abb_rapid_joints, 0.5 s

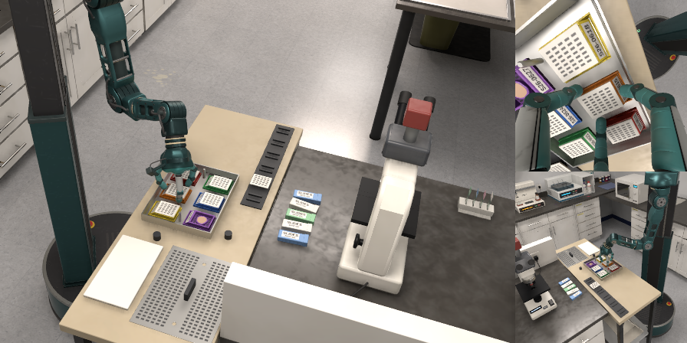R joints 59 4 112 -19 -80 -153, 240 -339 924, 0 0 -100, -2 100 0, 65, tips 0 -41 153, 35 20 152, -36 21 152. Torso joints 775. Base. Camera 94 -1601 2136, 22 71 -66, 97 -23 8
MoveAbsJ [59.3,4.2,111.6,-19.0,-80.2,-153.1], vmax, fine, tool0;
g_MoveTo 65.0;
Set_thumb [0.0,-40.8,152.6];
Set_index [34.9,20.2,152.3];
Set_middle [-35.8,20.7,152.4];
Set_torso [775.3];
Set_base [0.0,0.0,0.0];

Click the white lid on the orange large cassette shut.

MoveAbsJ [59.1,5.2,113.4,-19.0,-82.9,-153.8], vmax, fine, tool0;
g_MoveTo 44.6;
Set_thumb [0.0,-31.2,152.1];
Set_index [27.7,15.8,151.8];
Set_middle [-27.1,15.6,152.4];
